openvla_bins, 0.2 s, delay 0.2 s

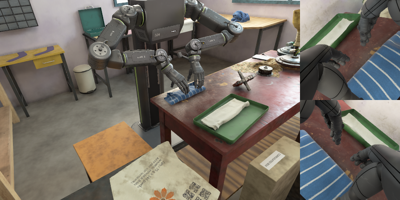R 160 -62 1021, 20 75 63, 77 28 -57, 81, tips 13 -11 103, 18 89 104, 3 89 105, -10 90 102, -23 88 86. L 235 -94 1059, -12 88 47, -29 -48 83, 81, tips 13 10 103, 17 -89 104, 3 -90 105, -10 -90 102, -23 -87 86. Base. Camera 1305, -7 -85 -52

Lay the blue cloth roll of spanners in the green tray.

129 136 133 128 131 127 255 128 128 128 128 128 128 128 128 128 128 128 128 128 128 128 128 137 133 127 126 127 255 128 128 128 128 128 128 128 128 128 128 128 128 128 128 128 128 128 128
